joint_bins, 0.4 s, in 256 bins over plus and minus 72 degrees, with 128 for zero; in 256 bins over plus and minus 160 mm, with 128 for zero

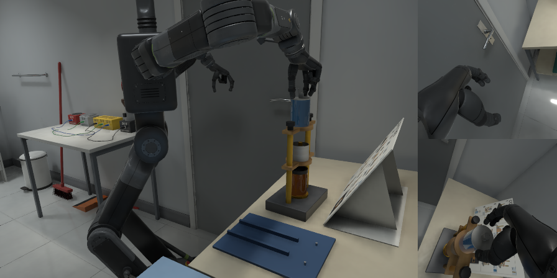R joints 114 62 -106 116 86 -57 29, 453 -214 383, -1 1 -100, 88 47 0, 59, tips 15 10 124, 24 81 125, 7 86 124, -10 41 62, -21 39 56. L joints -20 63 44 132 66 -89 26, 324 427 344, 0 0 -100, -100 -10 0, 70, tips 15 -4 124, 24 -89 126, 6 -90 126, -10 -40 66, -22 -39 59. Torso joints 379. Base. Camera 41 -1089 503, 12 96 -27, 99 -14 -5

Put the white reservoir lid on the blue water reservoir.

129 128 128 128 129 127 128 160 128 129 128 128 128 128 128 127 129 128 128 130 127 128 130 128 128 128 128 128 128 128 187 128 128 128 128 128 128 128 128 128 128 128 128 128 128 128 128 128 128 128
